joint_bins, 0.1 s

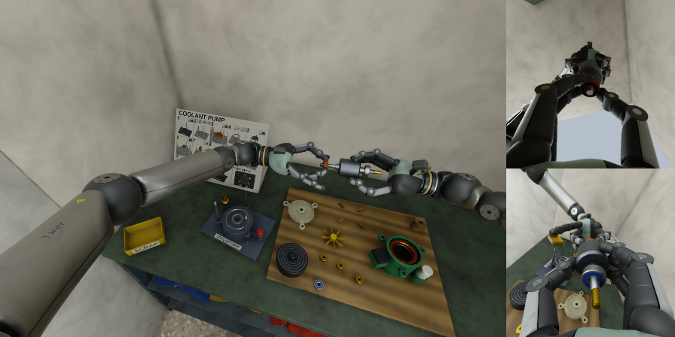R joints 70 80 -101 97 15 53 137, 550 -284 1191, 34 94 -6, 85 -28 45, 43, tips 0 -28 145, 23 21 146, 0 32 146, -23 23 146. L joints 69 9 -92 55 0 62 -44, 578 -203 1191, -30 -95 9, 89 -25 38, 19, tips 0 17 144, 23 -13 146, 0 -20 147, -23 -77 145. Torso joints 890. Base. Head -1 45. Camera 139 -5 1619, 70 -1 -71, -2 -100 0

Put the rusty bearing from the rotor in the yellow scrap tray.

128 128 128 128 128 128 128 56 128 128 128 128 128 128 128 128 128 128 128 128 127 126 136 123 110 129 156 8 128 128 128 128 128 128 128 128 128 128 128 128 128 128 128 128 128 128
